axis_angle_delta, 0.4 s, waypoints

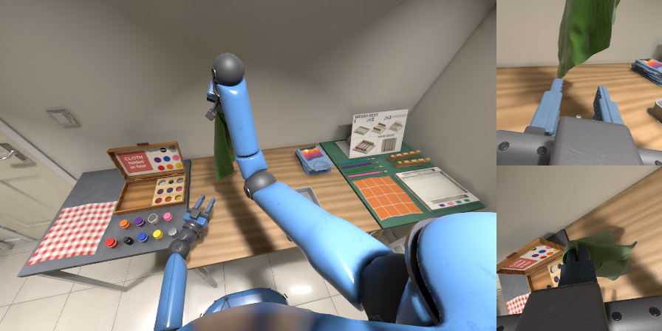R 696 -20 534, 64 12 -76, -23 -91 -34, 2. L 532 95 183, 88 -48 -2, -48 -88 0, 41. Base. Camera 108 -14 845, 66 -12 -74, -18 -98 0

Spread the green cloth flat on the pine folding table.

right position: 0.3 0.2 -0.2; rotation: 0.62 0.21 -0.76 14.9; gripper: 0.0
left position: 0.2 -0.4 -0.5; rotation: -0.30 -0.21 0.93 1.8; gripper: 3.7
base: 0.0 0.0 0.0
